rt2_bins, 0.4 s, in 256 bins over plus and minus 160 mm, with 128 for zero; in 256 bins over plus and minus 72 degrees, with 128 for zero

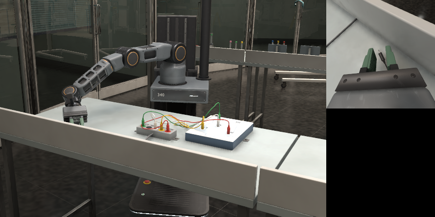R 687 -327 63, 78 38 -50, 44 -90 0, 26. Base. Camera 2110 188 598, -95 -11 -29, -12 99 1

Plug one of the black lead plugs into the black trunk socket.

0 128 128 115 128 128 128 184 128 128 128
